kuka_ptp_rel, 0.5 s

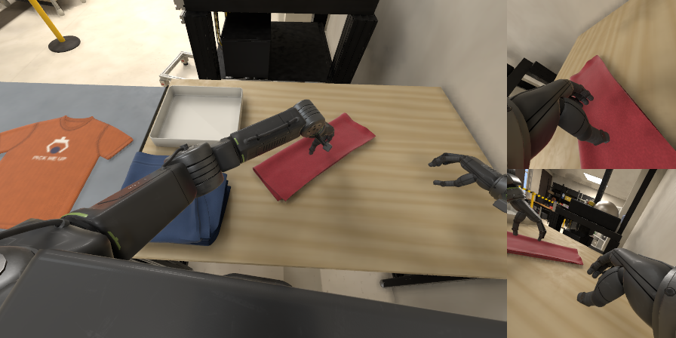R joints -8 57 12 84 112 -49 -43, 486 -448 102, 26 44 -86, 91 20 37, 37, tips 13 15 105, 17 64 106, 4 64 106, -11 64 102, -23 66 92. L joints 54 -5 -64 58 37 -54 14, 579 -146 51, 0 -2 -100, -74 67 -2, 62, tips 13 -2 105, 18 -76 105, 4 -76 105, -10 -77 102, -23 -77 91. Torso joints 746. Base. Head 8 58. Camera 122 7 601, 52 8 -85, 14 -99 0

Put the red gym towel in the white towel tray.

R: GRIP(37.0)
L: PTP_REL {A1 2.63, A2 -1.94, A3 -7.23, A4 -8.63, A5 8.36, A6 7.02, A7 -4.05}
L: GRIP(62.1)
